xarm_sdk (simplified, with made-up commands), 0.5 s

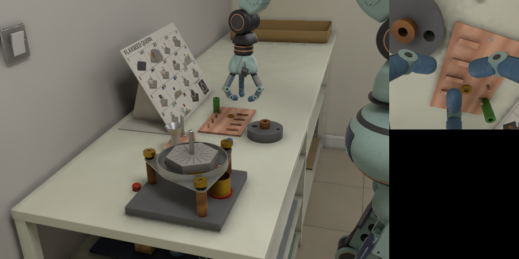R 441 -94 121, 2 5 -100, 98 -21 1, 37, tips 0 -29 135, 22 13 132, -22 12 132. Base. Camera 87 1248 647, 33 -85 -41, -94 -34 -5
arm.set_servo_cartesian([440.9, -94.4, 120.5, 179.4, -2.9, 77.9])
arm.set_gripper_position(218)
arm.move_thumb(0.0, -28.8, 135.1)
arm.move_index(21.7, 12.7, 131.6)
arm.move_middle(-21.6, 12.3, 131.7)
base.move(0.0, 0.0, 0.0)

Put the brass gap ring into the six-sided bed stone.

arm.set_servo_cartesian([495.9, -184.4, 54.9, 179.5, -0.3, 87.5])
arm.set_gripper_position(219)
arm.move_thumb(0.0, -26.2, 132.6)
arm.move_index(23.3, 13.2, 132.6)
arm.move_middle(-22.4, 13.0, 132.7)
base.move(0.0, -0.1, 0.0)
